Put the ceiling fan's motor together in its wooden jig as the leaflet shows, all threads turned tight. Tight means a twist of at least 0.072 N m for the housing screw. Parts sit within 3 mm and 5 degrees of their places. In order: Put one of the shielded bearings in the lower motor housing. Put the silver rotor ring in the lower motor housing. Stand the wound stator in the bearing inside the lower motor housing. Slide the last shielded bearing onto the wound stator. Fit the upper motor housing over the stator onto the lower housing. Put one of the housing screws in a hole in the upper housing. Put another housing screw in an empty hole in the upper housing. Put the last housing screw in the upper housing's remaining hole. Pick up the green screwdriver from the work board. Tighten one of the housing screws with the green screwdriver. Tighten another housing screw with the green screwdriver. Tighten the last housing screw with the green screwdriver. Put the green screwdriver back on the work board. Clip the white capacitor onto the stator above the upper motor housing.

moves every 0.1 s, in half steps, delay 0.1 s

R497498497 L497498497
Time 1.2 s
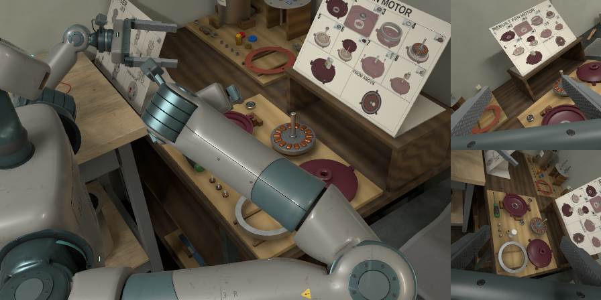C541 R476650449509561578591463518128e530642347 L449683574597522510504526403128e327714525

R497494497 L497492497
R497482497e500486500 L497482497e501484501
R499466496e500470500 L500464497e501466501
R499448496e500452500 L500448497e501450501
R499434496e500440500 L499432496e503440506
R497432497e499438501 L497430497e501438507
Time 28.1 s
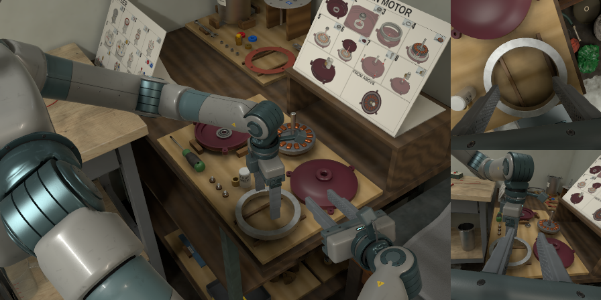C541 R530703441466526590594500535040e500681313 L505747480500600500530500405095e432690525

L497524504
L497542504
L496554502500500500500
L496550502
L498538501
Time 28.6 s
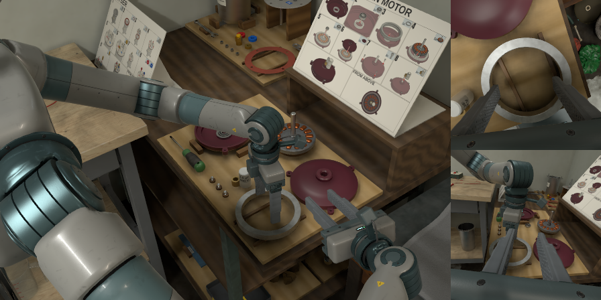C541 R530703441466526590594500535040e500681313 L505753480500600500530500405095e431692524

L498522501
hold
L497502499500500500500
hold
hold
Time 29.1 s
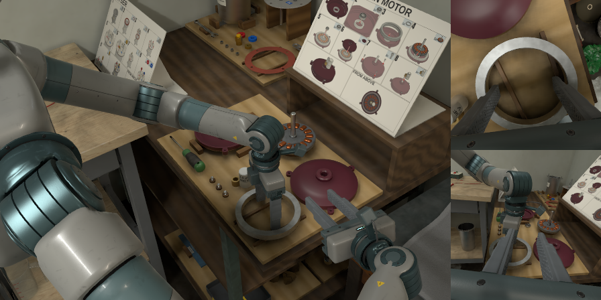C541 R530703441466526590594500535040e500681313 L505758480500600500530500405095e431693523

hold
L498496501500500500533
L498494501
hold
L498492501
hold
L498488501
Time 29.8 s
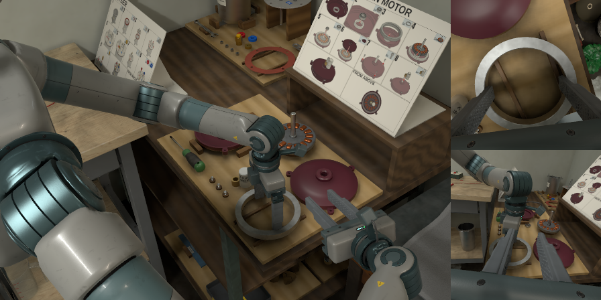C541 R530703441466526590594500535040e500681313 L505758480500600500530500405117e431693523

L498478501
L496464502
L494444510
L489426523
L482422549
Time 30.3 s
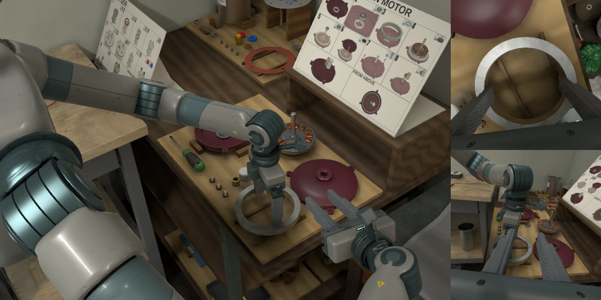C541 R530703441466526590594500535040e500681313 L504753481500600500530500405117e431692524

L474428575
L464448600
L458466616
L455480626e436484573
L455486631
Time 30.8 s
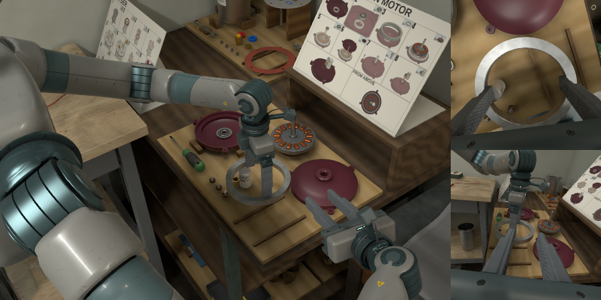C541 R530703441466526590594500535040e500681313 L499743498500600500530500405118e426686536

L453492632
L453494632
L453494632
L454496634
L453500632
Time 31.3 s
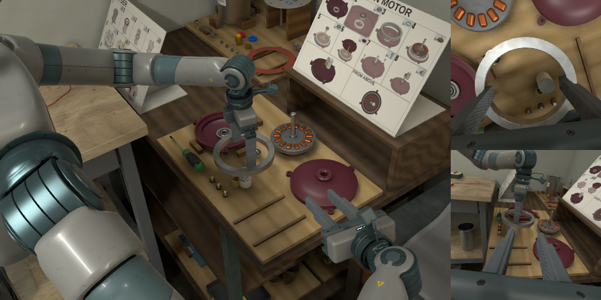C541 R530703441466526590594500535040e500681313 L490742524500600500530500405118e411683550

L453506632
L453510632
L454514629
L456518624
L460520615
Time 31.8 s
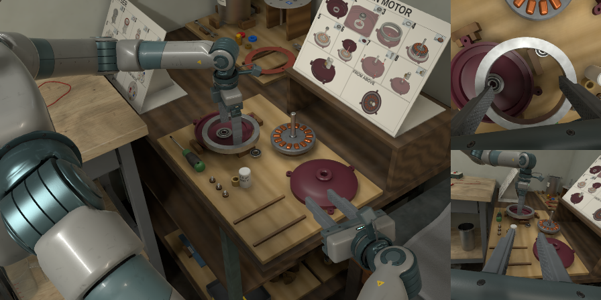C541 R530703441466526590594500535040e500681313 L482745551500600500530500405118e398678560

L467516592
L475512563
L485504534
hold
hold
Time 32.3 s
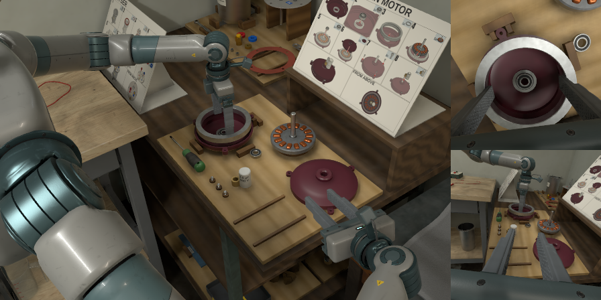C541 R530703441466526590594500535040e500681313 L476749566500600500530500405118e391676563

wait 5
L497494499
L499498498
L499504498
L499512498
L496518497
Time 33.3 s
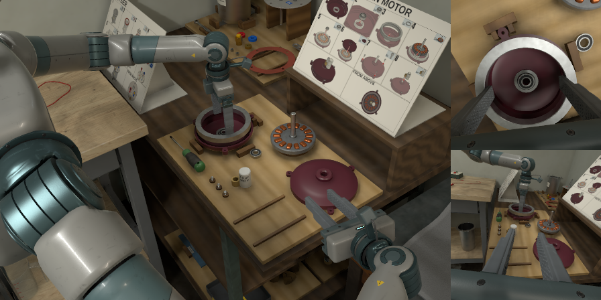C541 R530703441466526590594500535040e500681313 L476750566500600500530500405118e391676563

L496522497
L497524499
L497518499
L498512501
hold
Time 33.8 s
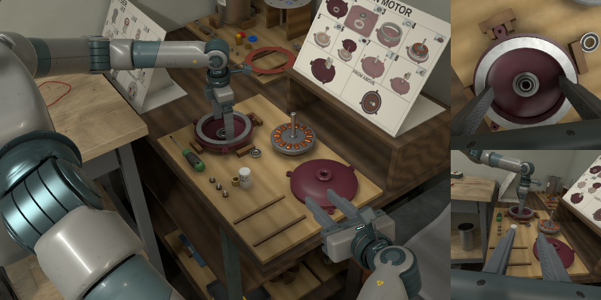C541 R530703441466526590594500535040e500681313 L476755566499600500530500405118e391678562

L497506499
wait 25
L497504499
hold
L497502499500500500490
L497500499500500500490
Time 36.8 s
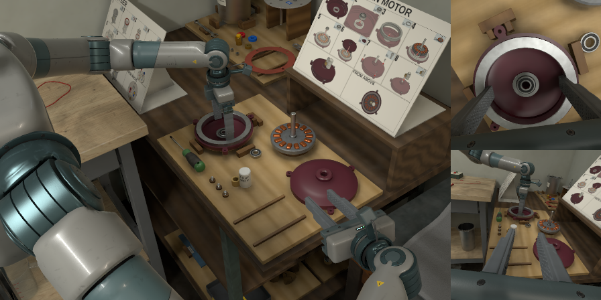C541 R530703441466526590594500535040e500681313 L476755566500600500530500405118e392678562

L497500499500500500490
L497496499500500500488
L497494499
L497482499
L502468499501500497494
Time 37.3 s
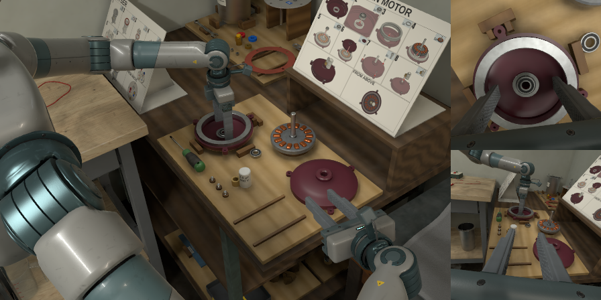C541 R530703441466526590594500535040e500681313 L476755566499600500530500405096e392678562

L521448492504500489500
L546434484507500477487
L584430468514500460500
L619434456519500442485e499520489
L645440445522500431500e502538477
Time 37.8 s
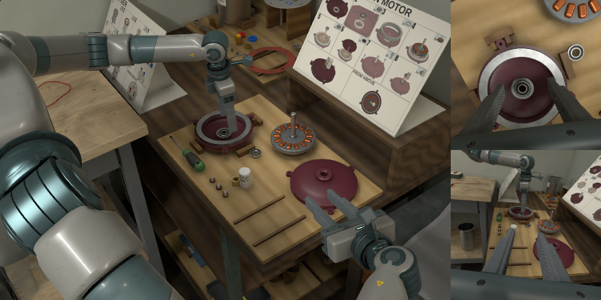C541 R530703441466526590594500535040e500681313 L483745564510599504530501405077e391676563

L656442442523500424487
L656442442522500422500
L648444444521502425495
L620452453517502438500
L589462464513502454500
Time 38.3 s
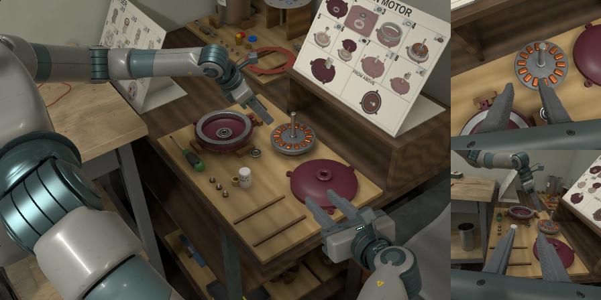C541 R530703441466526590594500535040e500681313 L513734553555582518531501405044e392685557

L552476479508500471500
L523488489
hold
hold
hold
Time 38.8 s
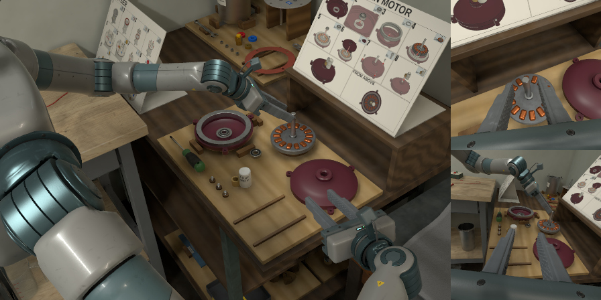C541 R530703441466526590594500535040e500681313 L524730549570568522530500405044e394691552

hold
L504506503
L509516505
L521530507
L530542512
L533546513
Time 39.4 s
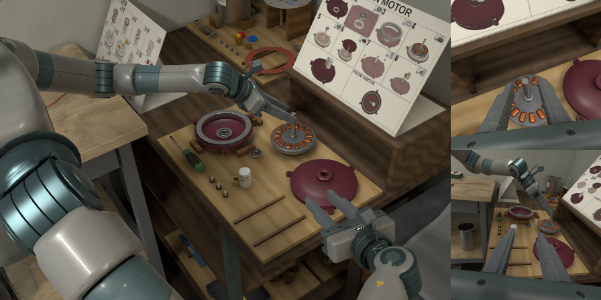C541 R530703441466526590594500535040e500681313 L526732549570568522530500405044e395692551

L532544511
L522534509
L513522505
L506510504
L501504502
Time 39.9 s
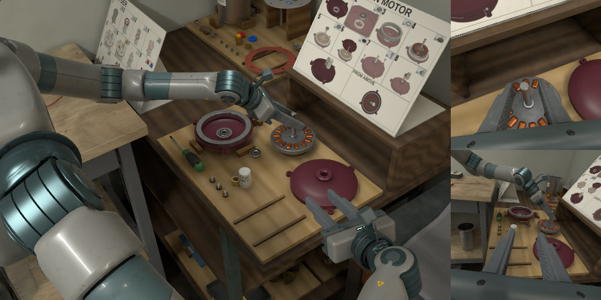C541 R530703441466526590594500535040e500681313 L532740551570568522530500405044e400694547

hold
L498498501499500498460
L498498501499500498460
L498498501499500498471
hold
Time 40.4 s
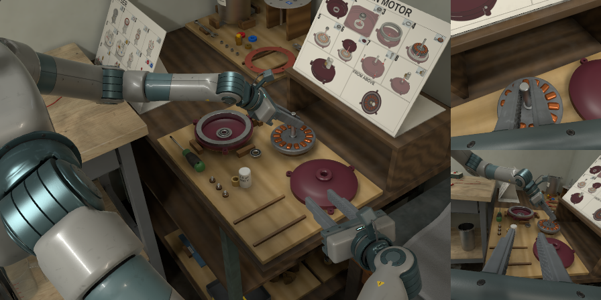C541 R530703441466526590594500535040e500681313 L533741551570567522530500405014e400694547

L497496499
L497486499
L497472499
L497444499
L496414502e507464528
L483404506
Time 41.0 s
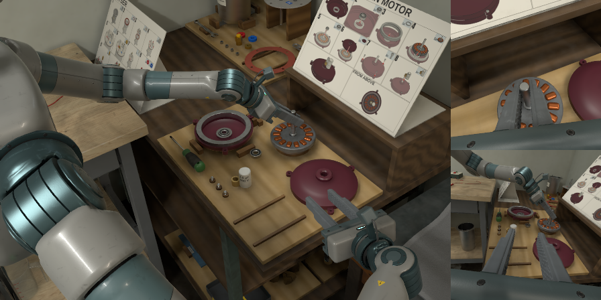C541 R531703441466526590594500535040e500681313 L533739551570568522530500405014e400693548

L462412509
L433438517
L408462527
L390484534
L380494536
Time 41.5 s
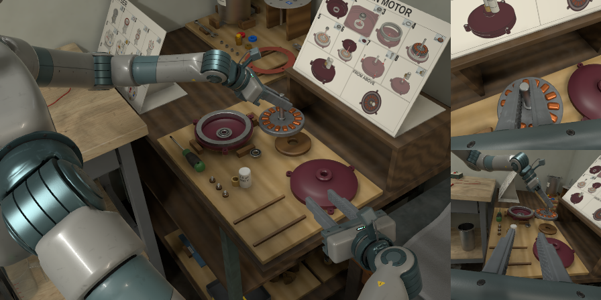C541 R530703441466526590594500535040e500681313 L523725554570568522530500405014e394688555

L374500539
L374502539
L374504539e379470530
L376506538e382464526
L382514533e388464521
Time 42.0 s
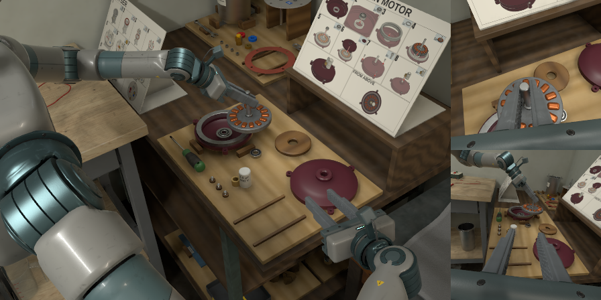C541 R530703441466526590594500535040e500681313 L499727562571567522530499405014e369685562

L394518529e400468513
L419518521e427476506
L445514515e453484503
L470508506
hold
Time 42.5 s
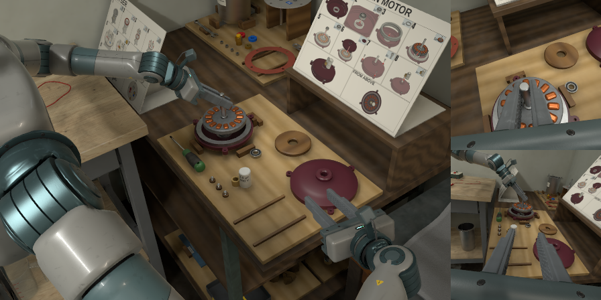C541 R530703441466526590594500535040e500681313 L481731567571567522530499405014e350679565

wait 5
L496492497
hold
hold
L496496497
L498502496502500499500
L498512496
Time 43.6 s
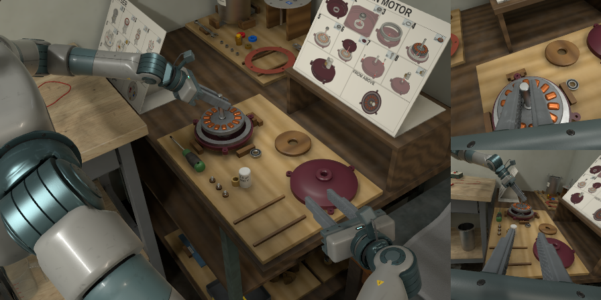C541 R530703441466526590594500535040e500681313 L481732567571567522530499405014e349679565

L498520496
L498524496
L496526497
L496526495
L494526496501500502500
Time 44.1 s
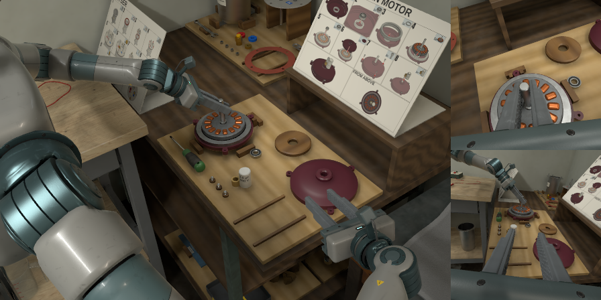C541 R530703441466526590594500535040e500681313 L481736567571567522530500405014e349682563

L494518496
L494510496
L492506497
hold
hold
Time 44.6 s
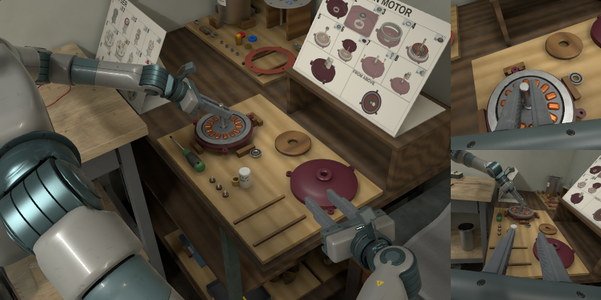C541 R530703441466526590594500535040e500681313 L481740567571567523530501405014e349684562

L495510498499500503530
hold
hold
L496500497
L489488496
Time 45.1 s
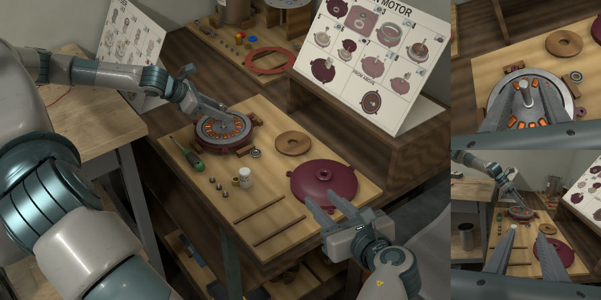C541 R530703441466526590594500535040e500681313 L480741567571567523530501405044e349684562

L482470491
L473444486500504500500e479460521
L473424477499512503503
L491420464498528505500
L517432452498546510500
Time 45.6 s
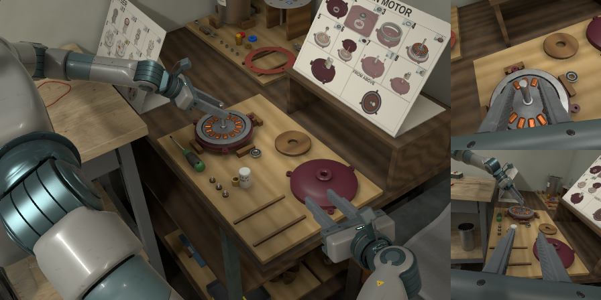C541 R530703441466526590594500535040e500681313 L477735565571568521528501404046e346679564

L543470441498562514500
L559508434499574516503
L569546431502582517500e612474519
L572570428502584517500
L570582433505584515500
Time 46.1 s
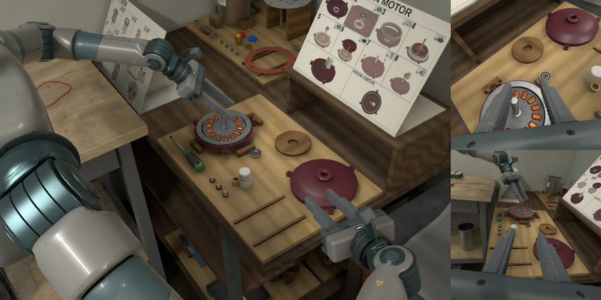C541 R530703441466526590594500535040e500681313 L483729556568574496493501400050e356669570

L566586435505582515503
L553574443505570511500
L539556457504554509500
L522534472504534505500
hold
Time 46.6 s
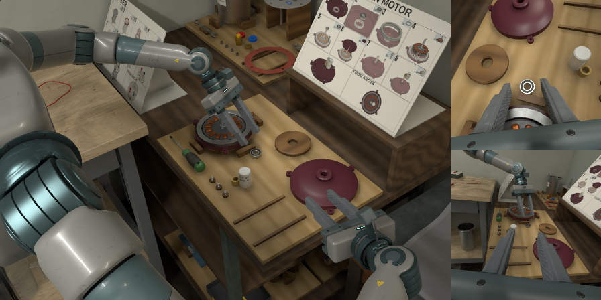C541 R530703441466526590594500535040e500681313 L497746543549581466443500418053e382673567

hold
L499500498
hold
hold
hold
hold
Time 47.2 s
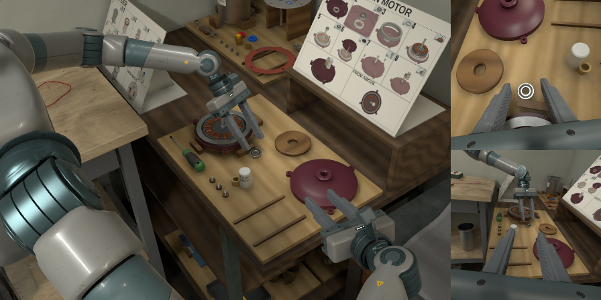C541 R530703441466526590594500535040e500681313 L499749541543582463434500425053e387674565

L498498501
L498500501
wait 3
L500506500
L504516498
L507532497
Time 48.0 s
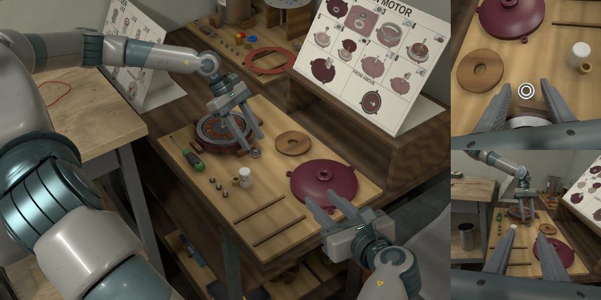C541 R530703441466526590594500535040e500681313 L499750541543582463434500425053e387674565

L510544493
L510544493500498500500
L505534493
L501520497
L499508498500500500500
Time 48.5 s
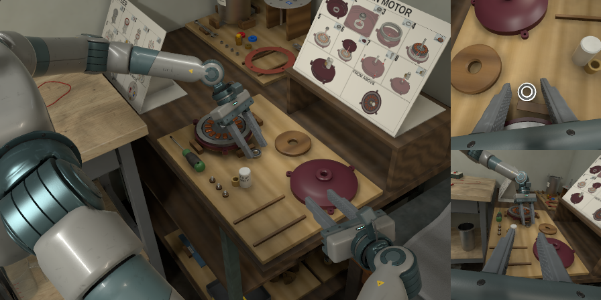C541 R530703441466526590594500535040e500681313 L501757540543582463435500424053e390678562

hold
hold
hold
L497498499500500500460
L497498499500500500460
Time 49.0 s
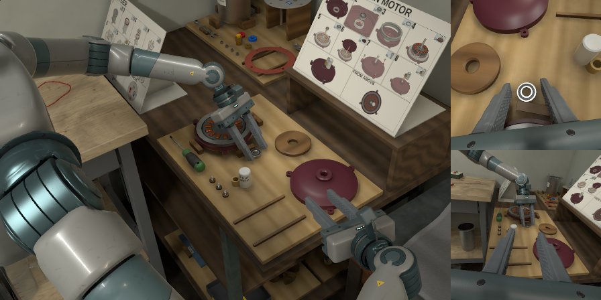C541 R530703441466526590594500535040e500681313 L501759540543582463435500424053e390679562

L497498499500500500460
hold
L497496499
L498484501
L496468502500498500500
L490438512500490500500
L478414524500480500500
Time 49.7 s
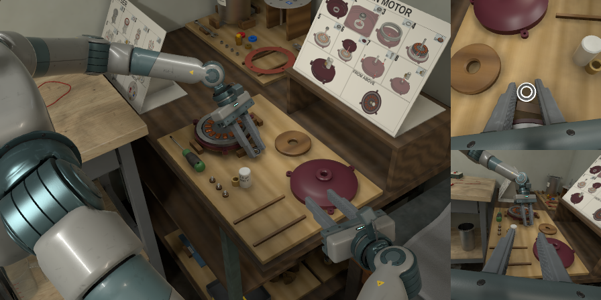C541 R530703441466526590594500535040e500681313 L501757540543582463435500424034e390678562

L458394547500460500500
L440382565499444498500
L427380580499432498500
L421384585499426498500
L422404587497424499500
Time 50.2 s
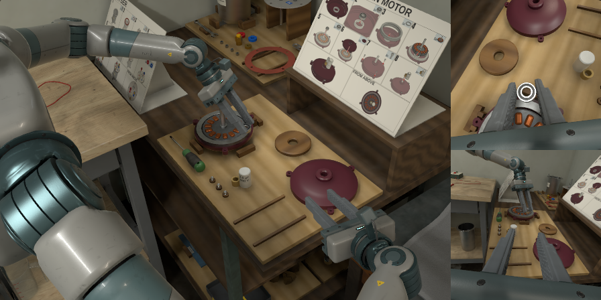C541 R530703441466526590594500535040e500681313 L493737549552582477458501409034e374667571

L425430583497426499500
L439462567499440498500
L455486549500458500500
L475496526500476500500
hold
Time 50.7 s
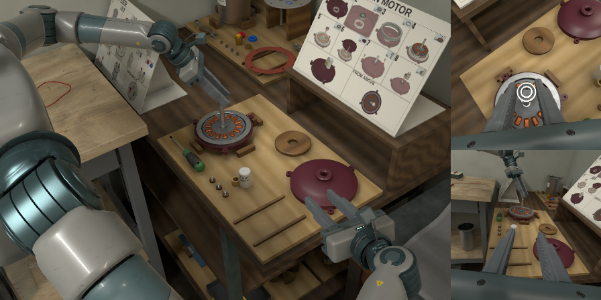C541 R530703441466526590594500535040e500681313 L480725564558582501502500400034e357660574

hold
hold
L497498499
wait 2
L497502499
L497506499
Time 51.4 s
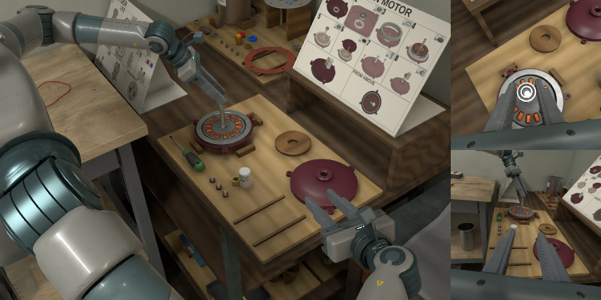C541 R530703441466526590594500535040e500681313 L478725566557582504507500400034e356660574

L497516499
L497526499
L497538499
L499548498e511518495
L497558499
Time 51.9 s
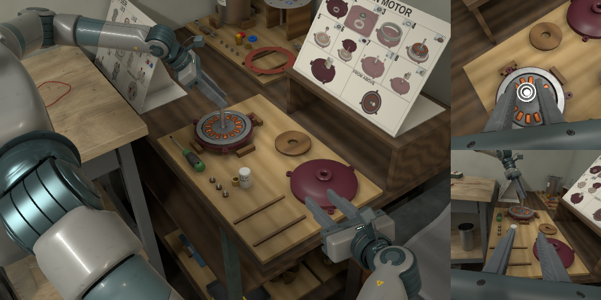C541 R530703441466526590594500535040e500681313 L478729566557582504507500400034e356661573

L498562501
L497564499
L497562499
L497554499
L497544499
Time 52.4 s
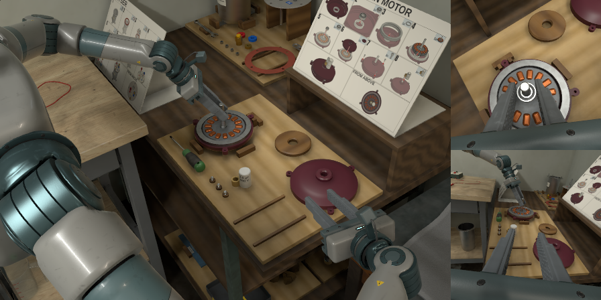C541 R530703441466526590594500535040e500681313 L478741566557582504507500400034e357666571

L497532499
L497520499
hold
hold
hold
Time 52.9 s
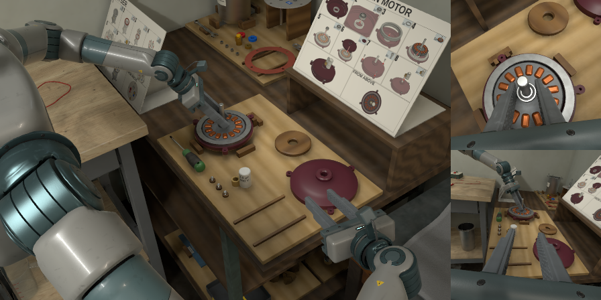C541 R530703441466526590594500535040e500681313 L479747566558582504507500400034e358669570

hold
L496504500
L497502499
L497500499
L497498499500500500512
hold
L497496499
hold
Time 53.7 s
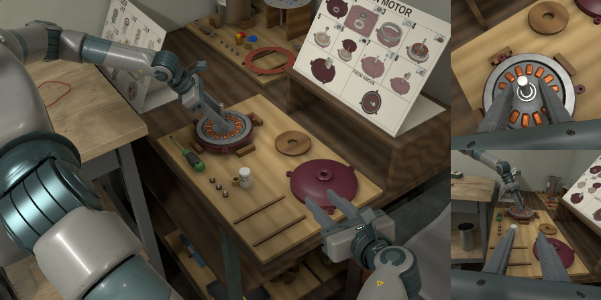C541 R530703441466526590594500535040e500681313 L478747566557582504507500400046e358670570

L497492499
L493482499
L486464498
L479434494
L480406487500500500503e479452517
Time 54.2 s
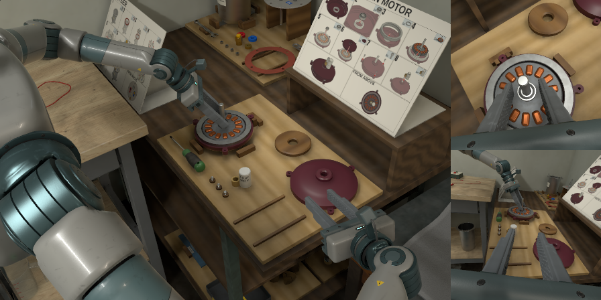C541 R530703441466526590594500535040e500681313 L478745566558582504507500400046e357668571

L500394473499500498500
L531398454
L567430432500502496500
L596464414501502493504
L612496401500502491500
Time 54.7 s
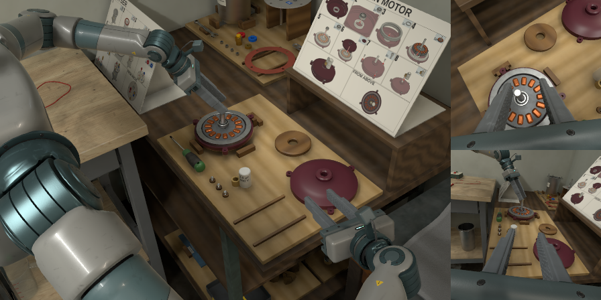C541 R530703441466526590594500535040e500681313 L478728562558581504507500400049e358662573

L620516395500500491503e625568464
L623526391502500490500e629568455
L625530391502502490500
L625530391502502490500
L623532392502502490505
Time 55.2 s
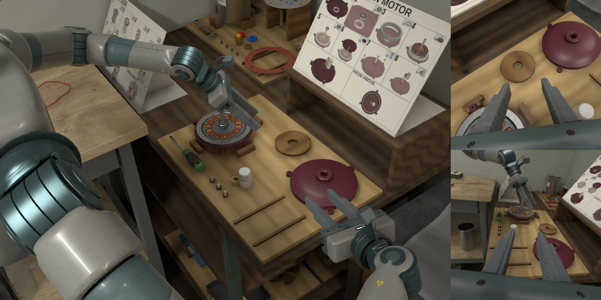C541 R530703441466526590594500535040e500681313 L501729542562578504506500400056e381675566

L622532390499500489500e624558420
L622532390499500489500e621550415
L621530392499500489500
L616528399502502490503
L593524417
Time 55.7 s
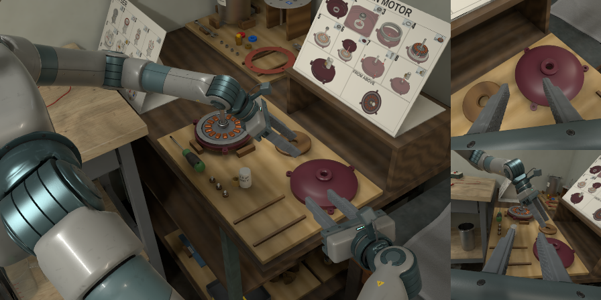C541 R530703441466526590594500535040e500681313 L529737518568573503505499400061e406686551

L568518438501502493500
L538510464500500496500
L516504483
hold
hold
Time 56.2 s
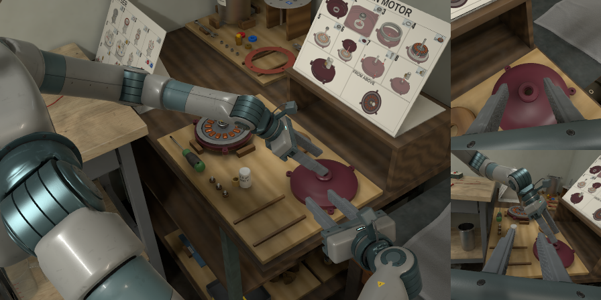C541 R530703441466526590594500535040e500681313 L543740506570571503505500400064e418690539

hold
L502508499
L507522501
L512540501
L514550502
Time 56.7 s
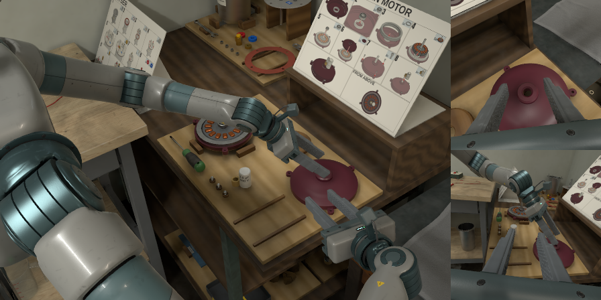C541 R530703441466526590594500535040e500681313 L544742506571571503505500400064e418691538

L513546500
L510534502
L504520500
hold
hold
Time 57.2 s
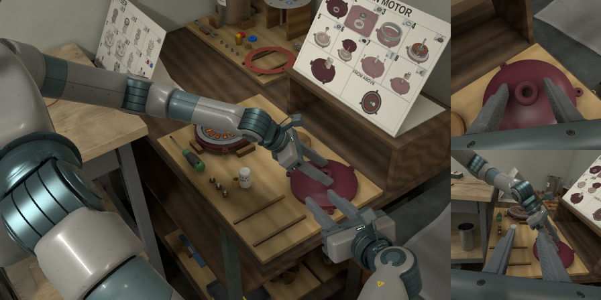C541 R530703441466526590594500535040e500681313 L547750506570571503505500400064e420694534

hold
hold
L496496502502500499460
L496496502502500499460
L496498502500500500460
L498498501500500500490
